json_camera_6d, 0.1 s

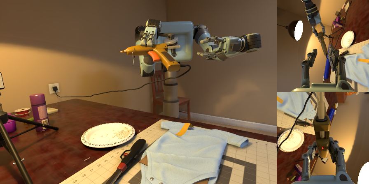R 31 -167 590, -20 70 -69, 0 -70 -71, 34. L 268 -184 623, -98 13 -13, 6 89 44, 37. Camera 1044, -5 -98 -19
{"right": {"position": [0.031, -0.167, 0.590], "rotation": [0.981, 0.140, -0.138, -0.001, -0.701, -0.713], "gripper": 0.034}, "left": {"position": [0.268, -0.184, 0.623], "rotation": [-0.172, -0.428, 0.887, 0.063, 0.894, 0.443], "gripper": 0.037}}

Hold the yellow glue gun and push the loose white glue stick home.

{"right": {"position": [0.032, -0.168, 0.589], "rotation": [0.981, 0.133, -0.142, -0.007, -0.706, -0.708], "gripper": 0.000}, "left": {"position": [0.281, -0.183, 0.625], "rotation": [-0.172, -0.430, 0.886, 0.067, 0.893, 0.446], "gripper": 0.037}}
